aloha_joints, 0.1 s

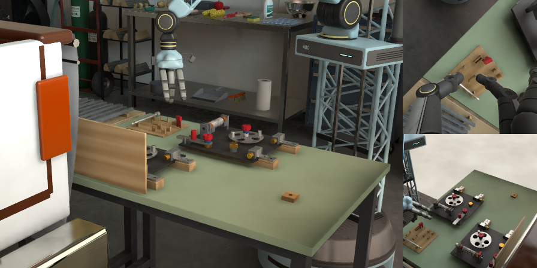R joints 2 50 -25 95 37 44 -112, 745 -204 109, 4 10 -99, 42 90 11, 26, tips 0 -26 176, 30 124 157, 0 24 178, -30 124 157. Torso joints 572. Base. Camera 1964 1552 674, -59 -75 -32, -79 61 2
[0.030, 0.871, -0.431, 1.655, 0.644, 0.769, -1.946, 0.17, 0.000, -0.026, 0.176, 0.030, 0.124, 0.157, 0.000, 0.024, 0.178, -0.030, 0.124, 0.157, 0.572, 0.000, 0.000, 0.000]

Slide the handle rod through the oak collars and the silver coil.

[0.078, 0.878, -0.398, 1.637, 0.624, 0.765, -2.102, 0.18, 0.000, -0.026, 0.176, 0.030, 0.124, 0.157, 0.000, 0.024, 0.178, -0.030, 0.125, 0.157, 0.571, 0.000, 0.000, 0.000]
